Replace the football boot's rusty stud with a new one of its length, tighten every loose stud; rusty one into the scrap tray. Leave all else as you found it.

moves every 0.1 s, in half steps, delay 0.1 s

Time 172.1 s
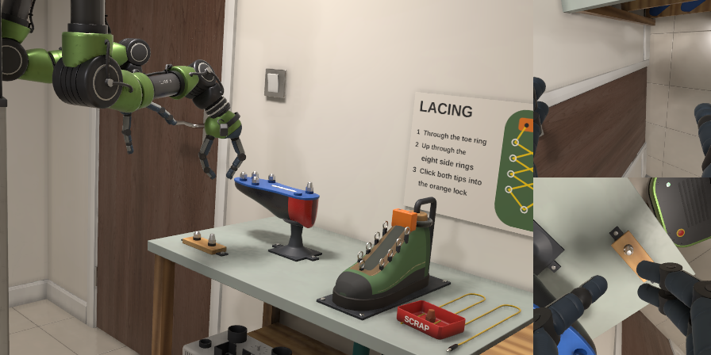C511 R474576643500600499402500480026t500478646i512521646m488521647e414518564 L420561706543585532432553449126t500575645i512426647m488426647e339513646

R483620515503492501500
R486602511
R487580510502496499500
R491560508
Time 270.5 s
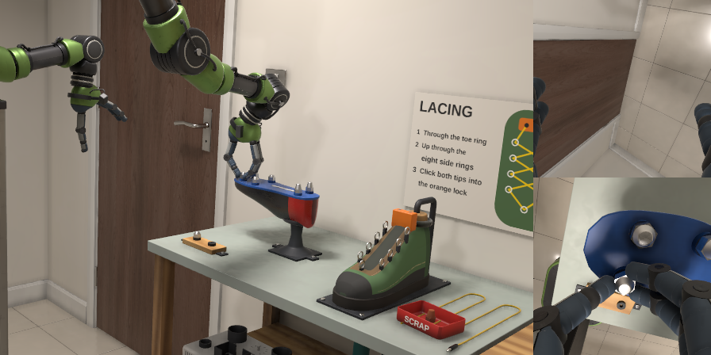C511 R488580681501600499590498456009t500486644i512512645m488513646e451501610 L386561705533585542448553433126t500575645i512426647m488426647e324513625

R501498497503634501500
R501498497502634499500
R501500497502632499500
R501498497503612498500
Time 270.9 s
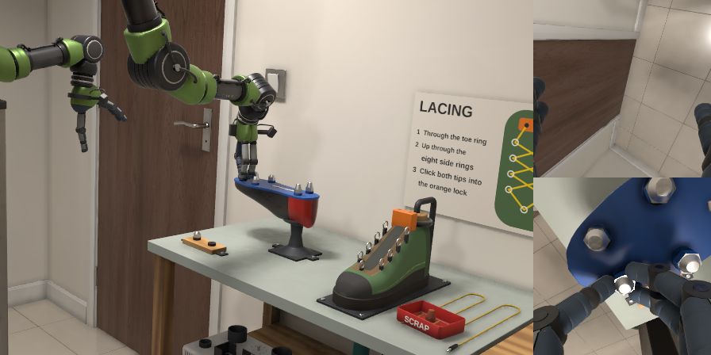C511 R488580681500600499527499404008t500486644i512512645m488513646e442509598 L386561705533585542448553433126t500575645i512426647m488426647e324513625

R499498498503586498500
R498498497502550499500
R498498497502524499500
hold
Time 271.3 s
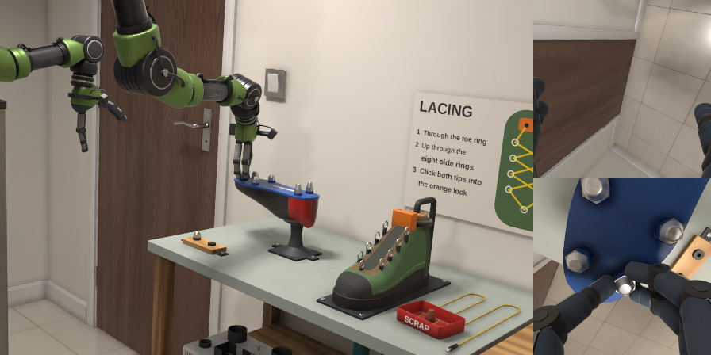C511 R488580681500600500479500402008t500487644i512511645m488513646e436512593 L387561705533585542448553433126t500575645i512426647m488426647e324513625

hold
hold
R498498497500498500500t500504499i500498500m500496499
R498496497498494501500t500499500i500499500m500499500
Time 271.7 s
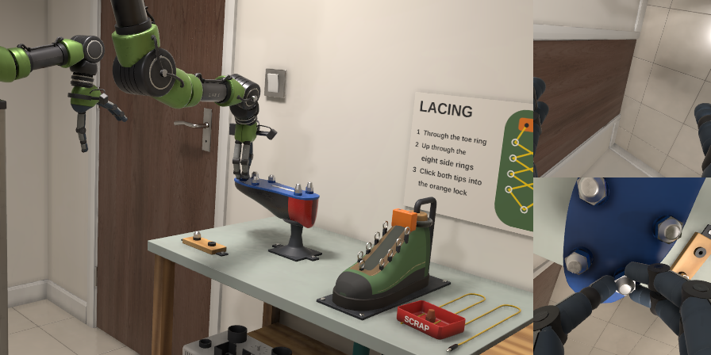C511 R488580681500600501478501403008t500487644i512511645m488513646e435513593 L386561705533585542448553433126t500575645i512426647m488426647e324513625

R498494497500486500500t500499500i500502500m500502500
R498492497500472500500t500498500i500503500m500503500
R498490497500438500500t500497500i500504500m500504500
R498488497500400500500i500503500
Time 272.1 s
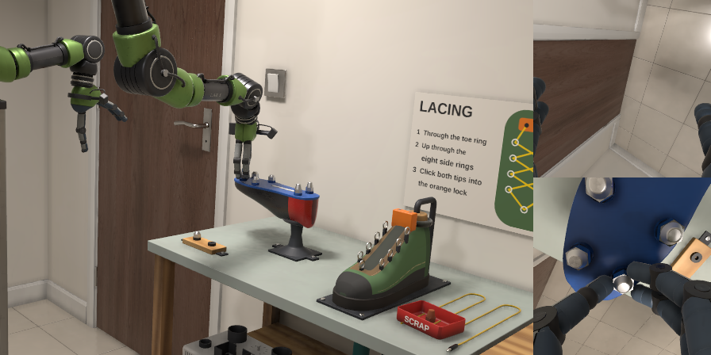C511 R488579681500600500489500401014t500483645i512513646m488515646e436512593 L386561704533585542448553433126t500575645i512426647m488426647e324513625

R497490499500374500500t500499499
R498494501500364500500
R498496501500362500500i500501500m500501500
R499498498501362502500t500499500i500502500m500501500
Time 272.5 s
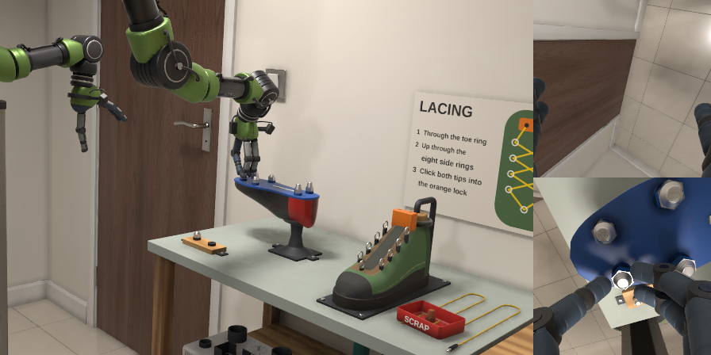C511 R488578681501600499560499420017t500482644i512516646m488517646e443509599 L386561704533585542448553433126t500575645i512426647m488426647e324513625

R499498498500364500500t500498501i500503501m500502500
R498496497499364498500
R496496498498364497500i500502501
R498496497498364497500
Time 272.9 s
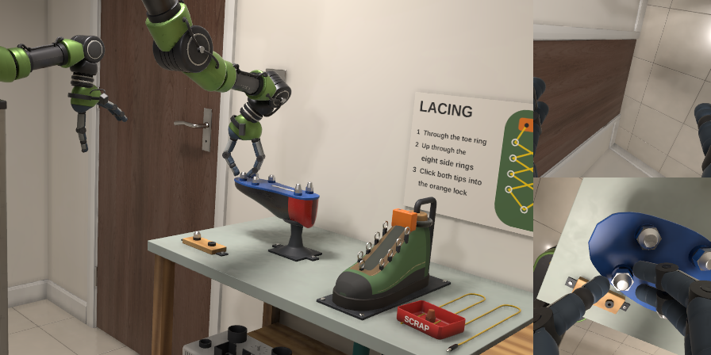C511 R488578681502600501600498493021t500480645i512518646m488519646e452500612 L387561705533585542448553433126t500575645i512426647m488426647e324513625

R498496497499364498500
R498496497501364497500
R498496497500362500500
R498498497500362500500
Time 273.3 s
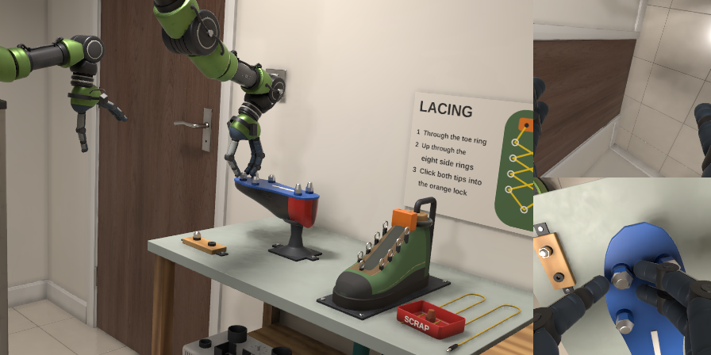C511 R488578680503600503571496570022t500480645i512519647m488519646e455490623 L386561705533585542448553433126t500575645i512426647m488426647e324513625

R498498497497364499500
R498498497497364499500
R499498498496364498500
R501498497496364498500
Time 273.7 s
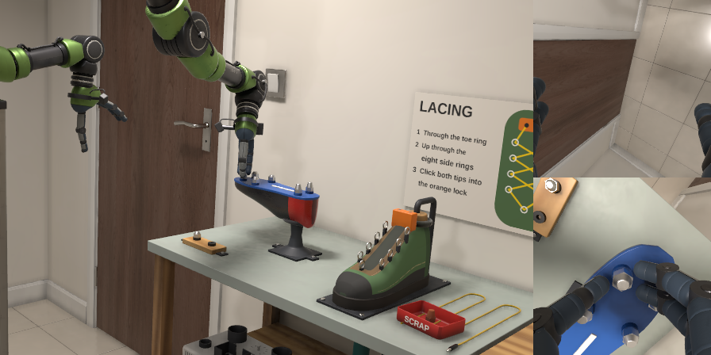C511 R488578681500600503495496600022t500480645i512519647m488519646e450492625 L386561705533585542448553433126t500575645i512426647m488426647e324513625

R501498497496364498500
R501498497496362498500
R501500497498362497500
R498500497500364496500
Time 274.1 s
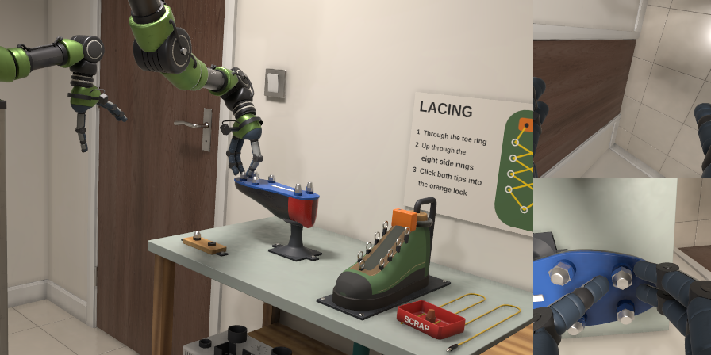C511 R488578681498600501421498562022t500480645i512519647m488519646e441501616 L386561705533585542448553433126t500575645i512426647m488426647e324513625

R498500497501364497500
R499498498502364499500
R501502497502368499500
R501504497502374499500
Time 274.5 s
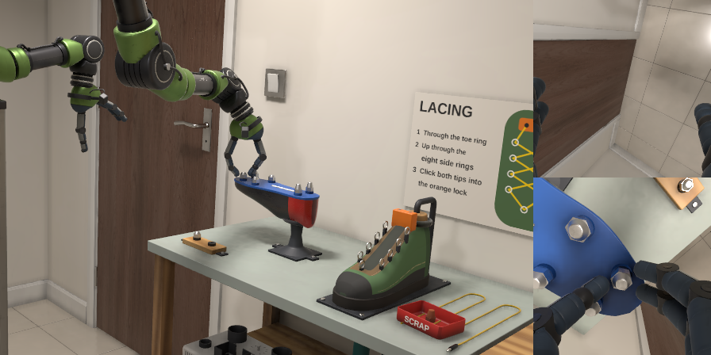C511 R488578681499600499402499482022t500480645i512519647m488519646e434510602 L386561705533585542448553433126t500575645i512426647m488426647e324513625

R502504499503410498500
R501502502503452498500
R500500500
hold
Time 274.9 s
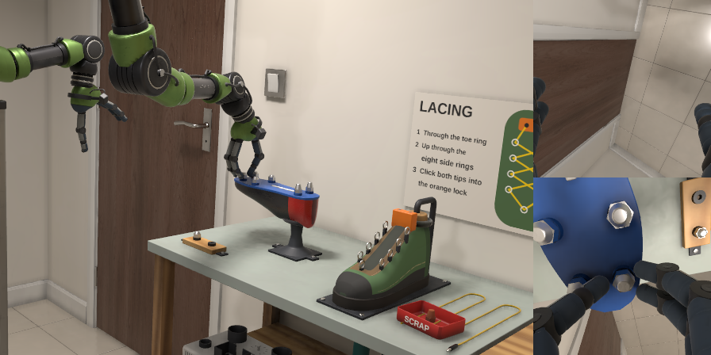C511 R489579681500600500422500437022t500480645i512519647m488519646e433513595 L386561704533585542448553433126t500575645i512426647m488426647e324513625

hold
R498502497500502500500t500502500i500497500m500498500
R498504497500504500500t500504500i500495500m500496500
R498506497500506500500t500504500i500495500
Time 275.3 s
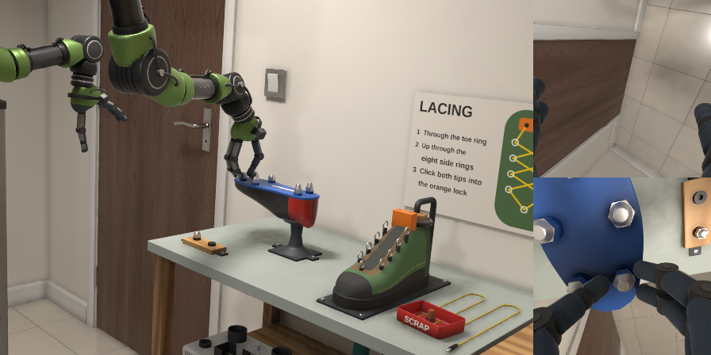C511 R488579681500600500422500437020t500481645i512518647m488519646e433513595 L386561705533585542448553433126t500575645i512426647m488426647e324513625

R499504498500508500500t500504500m500496500
R499502498500516500500t500502499i500499499m500499499
R499500498500528500500t500505498i500497498m500498499
R499498498500550500500t500508496i500494497m500495498
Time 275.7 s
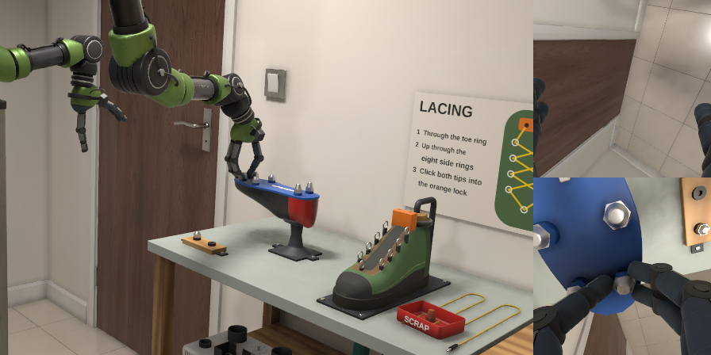C511 R488580681500600500418500443013t500484645i512514646m488515646e433512595 L386561705533585542448553433126t500575645i512426647m488426647e324513625

R498498497500574500500t500507497i500496498m500496498
R498498497500600500500i500496499
R498498497500618500500t500507498m500496499
R498498497500630500500i500496499
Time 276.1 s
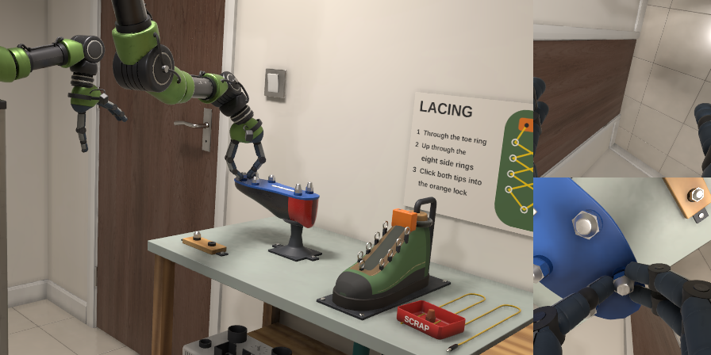C511 R488580681500600500401500487010t500485644i512511645m488513645e434511600 L387561705533585542448553433126t500575645i512426647m488426647e324513625

R498498497498634501500t500508497m500496499
R498498497498634501500m500495499
R498498497499634503500i500496499
R496498498501634502500
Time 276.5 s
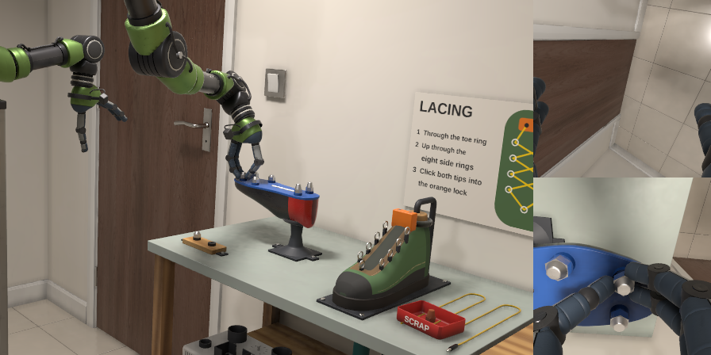C511 R488580680500600501423499564009t500486644i512511645m488513645e439503613 L386561704533585542448553433126t500575645i512426647m488426647e324513625

R497496499502636503500
R500496500504636502500
R500496500504636502500i500499500m500493497
R499496498503634501500
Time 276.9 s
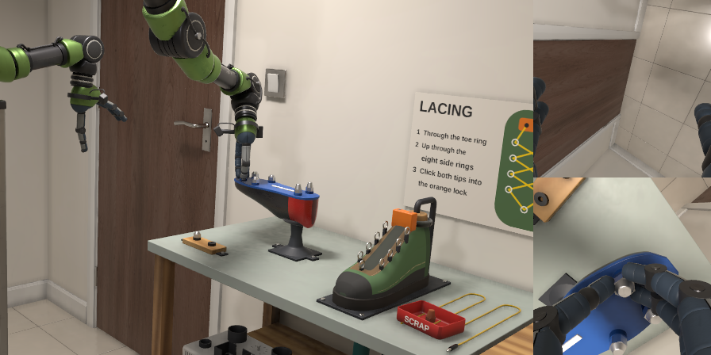C511 R488581680500600503495497600008t500486644i512509645m488513646e448492625 L386561705533585542448553433126t500575645i512426647m488426647e324513625

R500496500501634502500
R502496499501636502500
R502496499499636503500i500502500m500491497
R503496498500636504500
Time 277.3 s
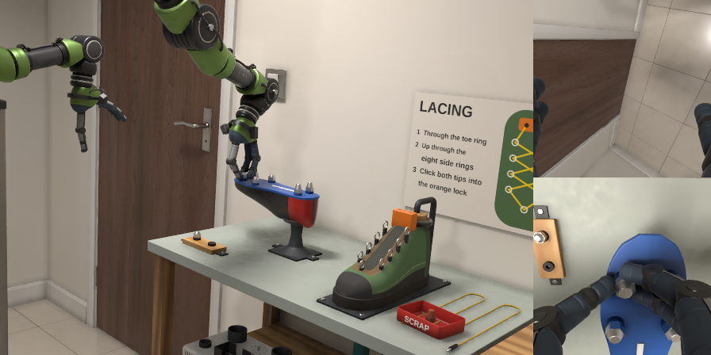C511 R487581681503600502570496571007t500486644i512507645m488514645e455487627 L386561705533585542448553433126t500575645i512426647m488426647e324513625

R502496499500636504500
R502496496500636504500
R502496496502636503500t500508498i500503502
R501496494502636503500
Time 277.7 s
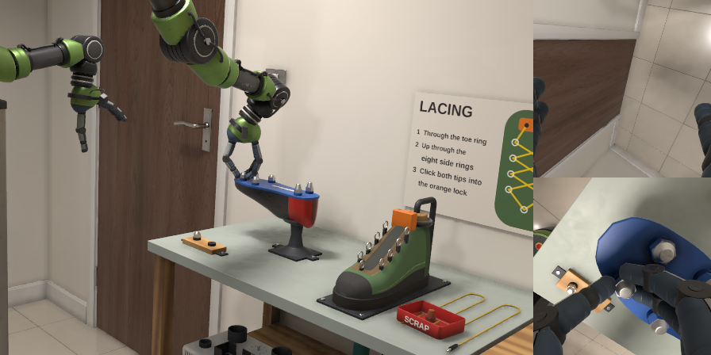C511 R488581681502600499600498496007t500486644i512507644m488514646e455495617 L386561705533585542448553433126t500575645i512426647m488426647e324513625

R500498496504636502500
R499498494504636502500
R499498491503636501500
R497498492503636501500t500507497i500504501m500492497
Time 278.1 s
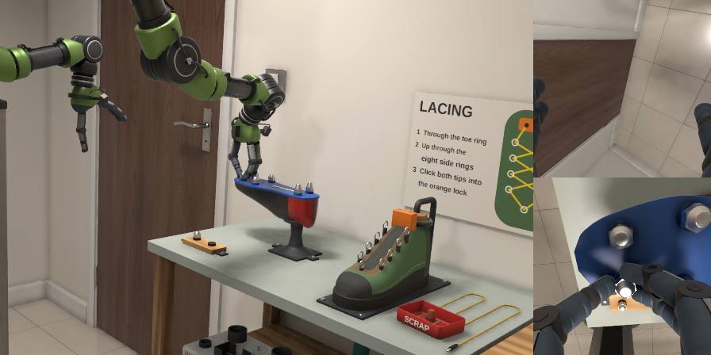C511 R488580681501600499564499423007t500486645i512507645m488514646e447506604 L387561705533585542448553433126t500575645i512426647m488426647e324513625

R497498495503632501500t500506498
R495498496503612501500t500506498i500505502m500494498
R493498497503586501500i500507503
R496498498502552499500t500507497i500502501m500492497
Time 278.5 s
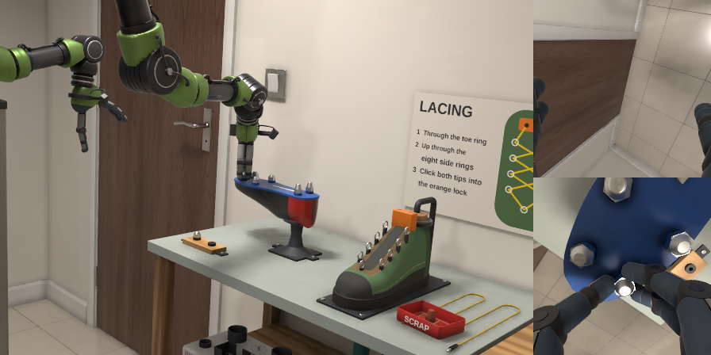C511 R489580681500600499494499400009t500486645i512509646m488514646e438512595 L387561705533585542448553433126t500575645i512426647m488426647e324513625

R496498498502524499500i500499500m500493498
R496498498502508499500t500506498m500494498
Rm500495498
hold
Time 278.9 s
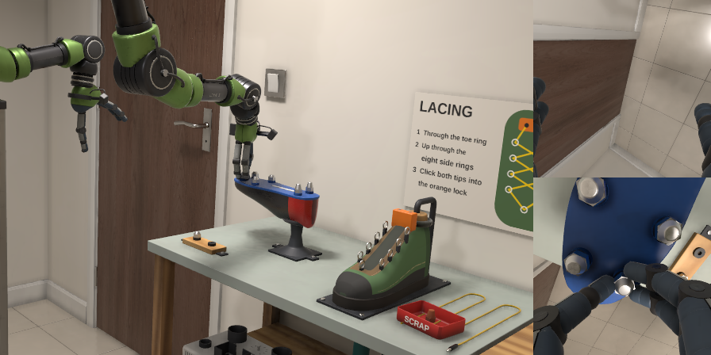C511 R489580681500600500478500403008t500486645i512510646m488513646e436512593 L387561705533585542448553433126t500575645i512426647m488426647e324513625

Rt500504499i500499500m500496499
R496498498500498500500t500501500i500499500m500499500
R496496498500494500500t500499500i500501500m500501500
R496494498500486500500t500498500i500503500m500502500
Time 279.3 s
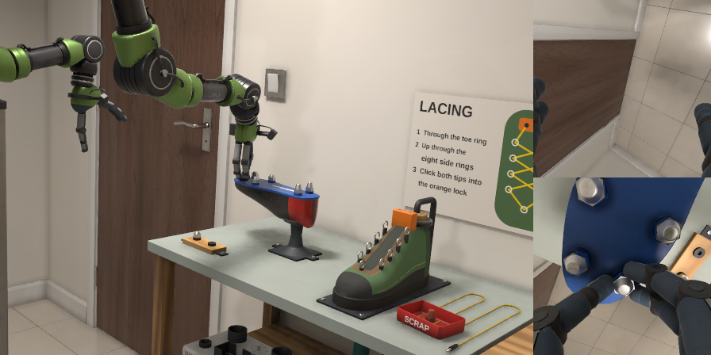C511 R488580681500600500478500402009t500485645i512510646m488513646e435513593 L387561704533585542448553433126t500575645i512426647m488426647e324513625

R497492499500472500500t500497499i500504500m500504500
R497490499500436500500t500497499i500505500m500505500
R497488499500400500500i500504500m500503500
R499490498501374502500t500499500m500501500
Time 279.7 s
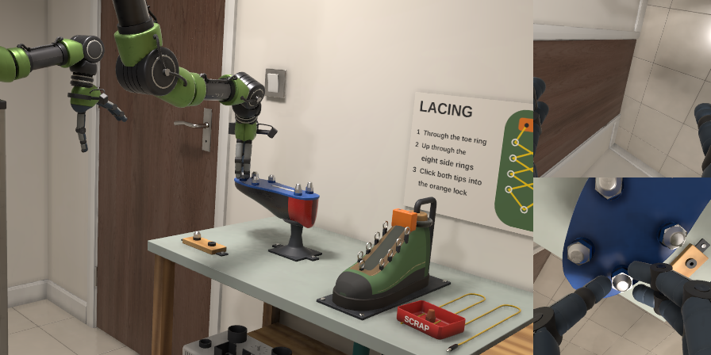C511 R488579681500600499503499400017t500481645i512514646m488517646e437512594 L386561704533585542448553433126t500575645i512426647m488426647e324513625

R500494500503364501500i500504500m500501500
R500496500501362502500t500499500
R498498501501362502500t500499501m500502501
R497496499500364500500
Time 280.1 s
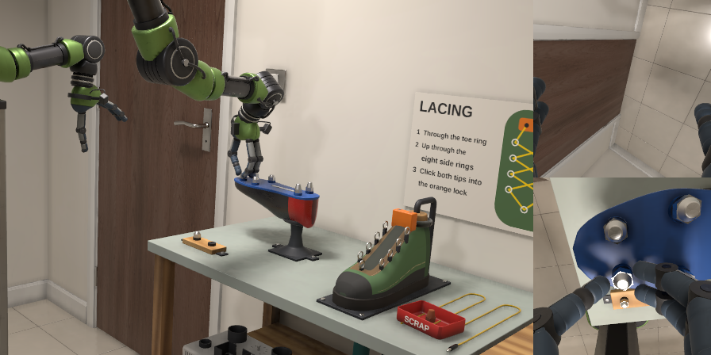C511 R488579681501600500576499435021t500480645i512518646m488518646e446507602 L387561705533585542448553433126t500575645i512426647m488426647e324513625

R496496498499364498500
R498496497499364498500i500501500
R498496497501364497500
R498496497501364497500
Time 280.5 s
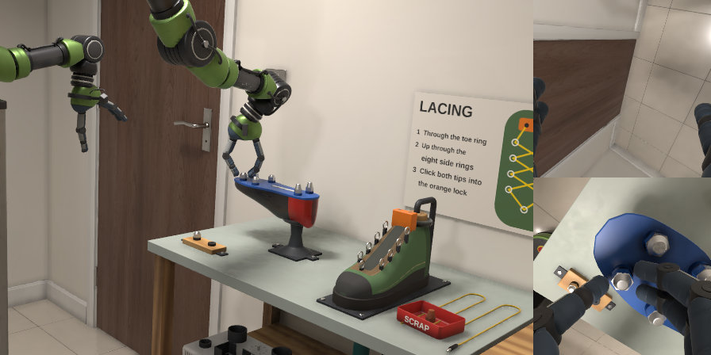C511 R488579681502600501599498514022t500480646i512519646m488519647e454497615 L386561705533585542448553433126t500575645i512426647m488426647e324513625

R498498497501364497500
R498496497499364498500
R498496497499362498500
R498498497497362499500
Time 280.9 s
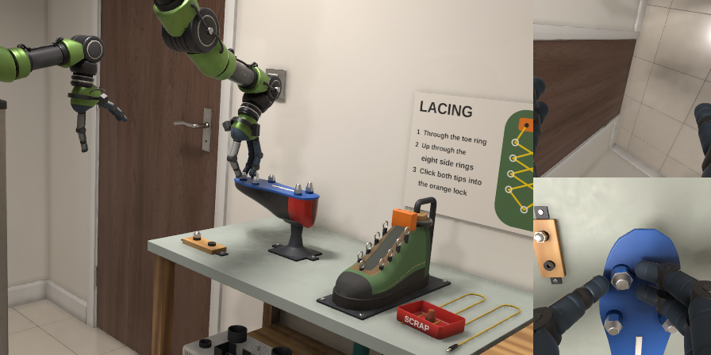C511 R488579680502600504555496583023t500480646i512520646m488519647e455489625 L386561705533585542448553433126t500575645i512426647m488426647e324513625

R498498497497364499500
R499498498494364499500
R501498497496364498500
R501498497496362498500
